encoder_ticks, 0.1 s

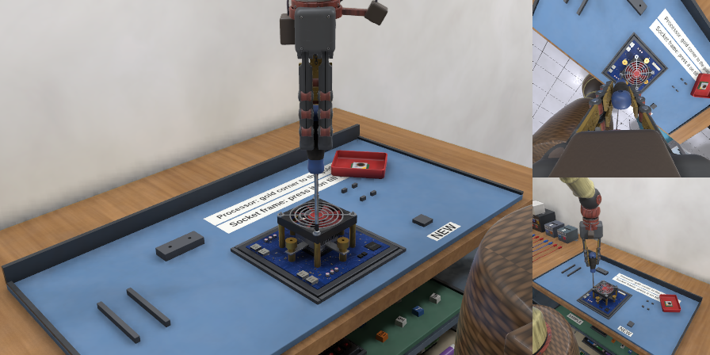R joints -22 -7 31 112 0 44 -34, 423 162 253, 0 0 -100, 83 -56 0, 31. Torso joints 256. Camera -304 622 596, 80 -41 -43, -48 -88 -4
1796,1967,2399,3318,2051,2551,1657,31,256

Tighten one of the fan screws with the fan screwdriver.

1796,1967,2400,3319,2049,2549,1832,22,256
